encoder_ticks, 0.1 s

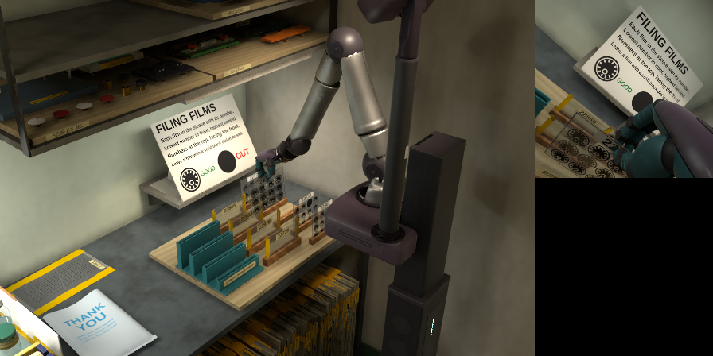R joints -4 25 3 133 29 -28 -26, 487 18 294, 18 -14 -97, 98 -3 18, 0, tips 15 42 123, 23 52 124, 6 51 124, -10 42 56, -22 41 52. Torso joints 833. Camera -699 1371 1275, 58 -66 -48, -75 -66 0
2002,2330,2085,3561,2383,1729,1748,0,15,42,123,23,52,124,6,51,124,-10,42,56,-22,41,52,833

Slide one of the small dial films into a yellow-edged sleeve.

1970,2359,2089,3564,2416,1693,1748,0,20,77,102,19,34,115,4,31,112,-11,43,55,-21,41,52,833
